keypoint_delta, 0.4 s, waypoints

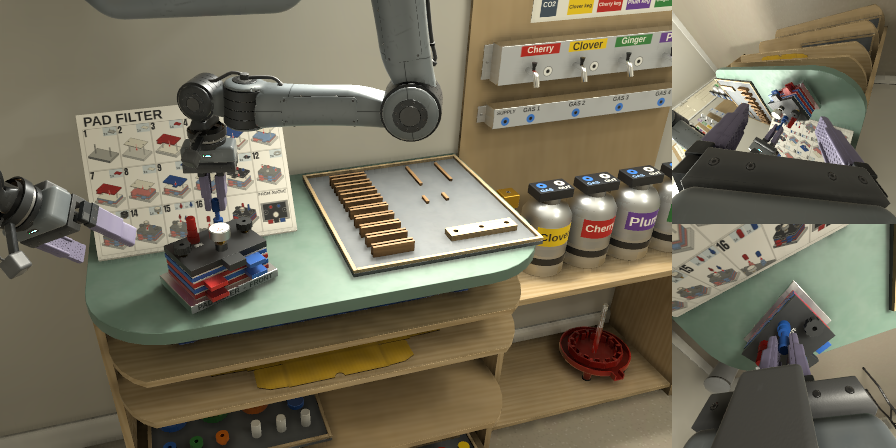R -237 581 1064, 0 100 0, 100 0 3, 16. L -347 491 779, 49 73 47, -87 43 25, 94. Base. Camera 735, -1 51 86, 100 1 0

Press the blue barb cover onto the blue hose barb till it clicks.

R500517500510499501490499500 L500500500 B500500500
